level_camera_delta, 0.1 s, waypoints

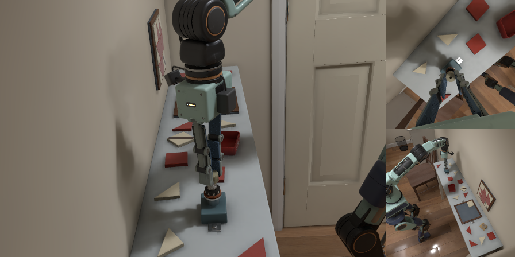R -2 417 664, 0 100 0, 51 0 86, 24. Base. Camera 518, -4 44 90, 100 8 0

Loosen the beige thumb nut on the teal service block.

R501497497499426500476 B500500500
